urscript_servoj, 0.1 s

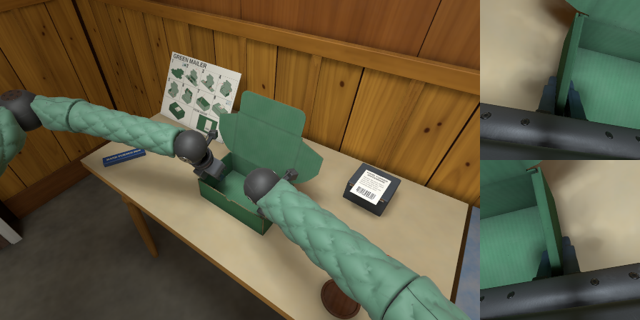R joints 107 40 -111 111 -106 69 -104, 807 -132 25, 41 -1 -91, -2 -100 0, 9. L joints 99 39 -100 110 70 -75 73, 814 101 31, 43 -1 -90, -2 -100 0, 13. Torso joints 460. Base. Camera 361 -347 697, 57 45 -69, 60 -80 -2
servoj([1.8661, 0.6983, -1.9367, 1.9364, -1.8536, 1.2054, -1.8083]) # right
rq_move(234) # right
servoj([1.7219, 0.6838, -1.7453, 1.9154, 1.2208, -1.3091, 1.2799]) # left
rq_move(225) # left
set_torso([0.460])
set_base([0.000, 0.000, 0.0000])

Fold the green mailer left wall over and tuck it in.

servoj([1.8639, 0.6984, -1.9371, 1.9407, -1.8673, 1.1980, -1.8003]) # right
rq_move(255) # right
servoj([1.7215, 0.6851, -1.7451, 1.9157, 1.2208, -1.3110, 1.2823]) # left
rq_move(239) # left
